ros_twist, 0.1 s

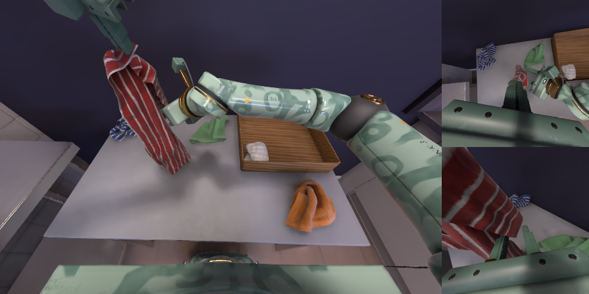R 511 153 1055, 50 66 -56, 80 -60 0, 30. L 463 177 1243, 46 5 -88, -31 -92 -22, 2. Base. Head 0 52. Camera 153 0 1338, 62 0 -79, 0 -100 0

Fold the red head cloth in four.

right_twist: {linear: {x: 0.000, y: 0.000, z: 0.000}, angular: {x: 0.00, y: 0.00, z: 0.00}}
right_gripper: {position: 0.030}
left_twist: {linear: {x: 0.000, y: 0.000, z: 0.000}, angular: {x: 0.00, y: 0.00, z: 0.00}}
left_gripper: {position: 0.001}
cmd_vel: {linear: {x: 0.000, y: 0.000}, angular: {z: 0.00}}
head: {pan: 0.00, tilt: 0.00}
